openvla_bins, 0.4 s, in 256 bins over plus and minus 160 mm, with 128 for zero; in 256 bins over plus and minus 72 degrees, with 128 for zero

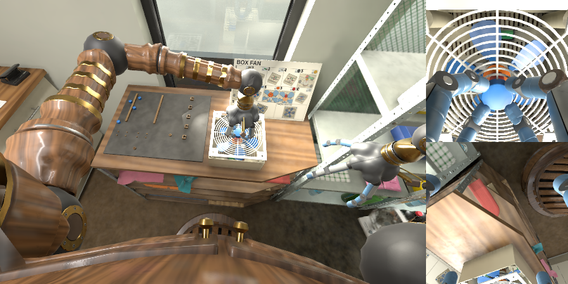R 448 107 636, -14 40 91, -98 8 -18, 195, tips 0 -110 179, 109 0 179, 0 109 179, -109 0 179. L 117 -48 812, 0 50 87, -77 55 -32, 38, tips 0 29 177, 28 0 177, 0 -28 177, -29 1 177. Base. Head 6 60. Camera 820, 0 -49 -87

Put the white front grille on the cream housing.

128 128 128 128 128 128 255 128 128 128 128 128 128 128 128 128 128 128 128 128 131 133 128 128 128 29 128 128 128 128 128 128 128 128 128 128 128 128 128 128 128 128 128
